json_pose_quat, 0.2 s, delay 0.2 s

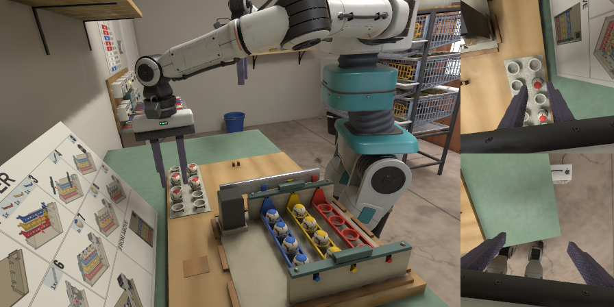R 430 -95 247, 0 0 -100, 0 -100 0, 128. L 559 430 87, -1 0 -100, 94 34 -1, 39. Base. Camera 323 987 396, 15 -91 -39, -99 -13 -7
{"right": {"position": [0.430, -0.095, 0.247], "rotation": [0.000, 1.000, 0.000, 0.000], "gripper": 0.128}, "left": {"position": [0.559, 0.430, 0.087], "rotation": [0.002, -0.572, -0.820, 0.004], "gripper": 0.039}, "base": [0.000, 0.000, 0.000]}

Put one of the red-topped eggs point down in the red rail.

{"left": {"position": [0.559, 0.431, 0.078], "rotation": [0.000, -0.573, -0.820, 0.001]}}
